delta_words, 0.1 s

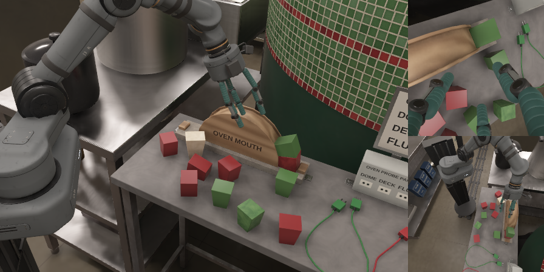R 143 608 884, 45 88 -16, 88 -46 -11, 68. Base. Camera 819, 2 62 79, 100 -3 0

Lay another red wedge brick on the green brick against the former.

R left 57 down 12 near 7 tipnear 5 ccw 14 tipleft 6 B500500500
